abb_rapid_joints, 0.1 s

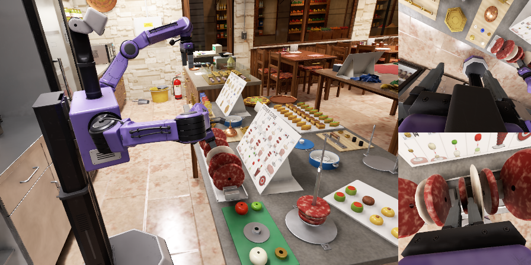R joints 100 36 72 107 47 90 62, 530 -120 115, 33 -9 -94, -25 -97 0, 19. L joints 146 11 7 44 32 -127 43, 577 318 457, 0 0 -100, 0 -100 0, 94. Torso joints 696. Base. Camera 85 -1065 693, 33 85 -42, 92 -39 -6
T_ROB_R: MoveAbsJ [100.1,36.5,72.2,107.4,47.4,89.6,62.3], vmax, fine, tool0;
T_ROB_R: g_MoveTo 18.8;
T_ROB_L: MoveAbsJ [145.6,10.7,7.5,44.4,31.7,-127.0,42.5], vmax, fine, tool0;
T_ROB_L: g_MoveTo 94.0;
Set_torso [696.1];
Set_base [0.0,0.0,0.0];

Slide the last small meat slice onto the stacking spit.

T_ROB_R: MoveAbsJ [98.2,36.1,71.6,106.0,46.2,87.6,63.1], vmax, fine, tool0;
T_ROB_L: MoveAbsJ [145.6,10.8,7.5,44.5,31.7,-127.0,42.5], vmax, fine, tool0;
